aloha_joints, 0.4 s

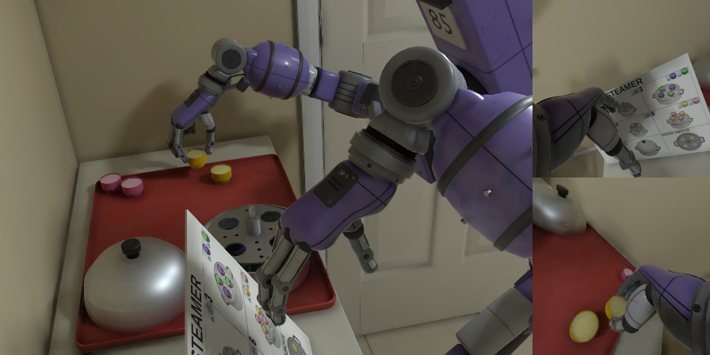R joints 15 77 49 88 83 -79 -12, 454 -573 71, 0 0 -100, 100 0 0, 39, tips 15 19 124, 24 73 125, 6 73 126, -10 41 60. L joints 155 44 -73 105 85 -102 60, 520 143 275, 0 0 -100, -100 0 0, 96, tips 15 12 123, 21 -106 124, 4 -106 125, -13 -107 122. Torso joints 238. Base. Camera 738 577 693, -31 -80 -51, -91 40 -7
[2.699, 0.759, -1.273, 1.827, 1.491, -1.773, 1.041, 1.00, 0.015, 0.012, 0.123, 0.021, -0.106, 0.124, 0.004, -0.106, 0.125, -0.013, -0.107, 0.122, 0.269, 1.336, 0.854, 1.543, 1.454, -1.376, -0.208, 0.41, 0.015, 0.019, 0.124, 0.024, 0.073, 0.125, 0.006, 0.073, 0.126, -0.010, 0.041, 0.060, 0.238, 0.000, 0.000, 0.000]

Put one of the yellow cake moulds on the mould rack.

[2.699, 0.760, -1.272, 1.828, 1.491, -1.773, 1.041, 1.00, 0.015, 0.012, 0.123, 0.021, -0.107, 0.123, 0.004, -0.106, 0.125, -0.013, -0.107, 0.122, 0.305, 1.418, 0.875, 1.775, 1.462, -1.462, 0.085, 0.25, 0.016, 0.030, 0.122, 0.023, 0.067, 0.124, 0.006, 0.066, 0.124, -0.010, 0.042, 0.056, 0.238, 0.000, 0.000, 0.000]
